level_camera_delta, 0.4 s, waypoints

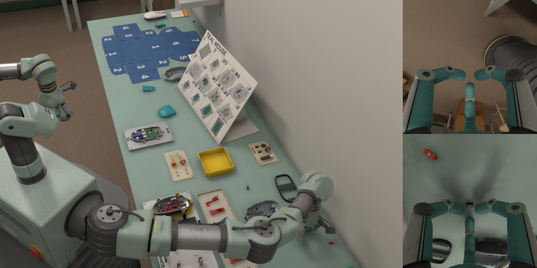R 347 1164 736, 0 100 0, -99 0 -12, 20, tips 0 -18 132, 16 9 132, -16 9 133. L -524 1041 1136, 0 100 0, 95 0 -30, 18, tips 0 17 133, 14 -9 133, -15 -9 132. Base. Camera 1175, 1 70 72, 100 -1 0

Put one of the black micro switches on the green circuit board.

R500507500500500500501t500500500i500500500m500500500 L500500500500500500501t500500500i501500500m500500500 B500500500
